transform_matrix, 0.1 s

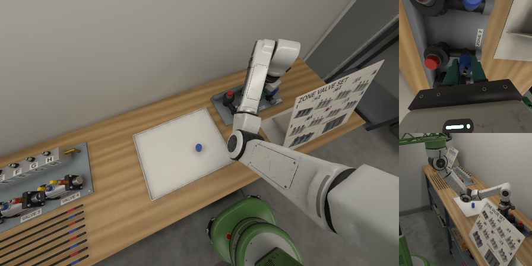R 721 -272 92, 0 0 -100, -98 -21 0, 29. Base. Head -28 68. Camera 492 168 629, 33 -18 -93, -47 -88 0
matrix: 0.209 -0.978 -0.002 0.721 -0.978 -0.209 0.001 -0.272 -0.001 0.002 -1.000 0.092; gripper: 0.029
base: 0.000 0.000 0.000
head: -0.490 1.187

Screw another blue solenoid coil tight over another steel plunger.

matrix: 0.009 -1.000 -0.002 0.721 -1.000 -0.009 0.001 -0.272 -0.001 0.002 -1.000 0.092; gripper: 0.000
head: -0.490 1.185
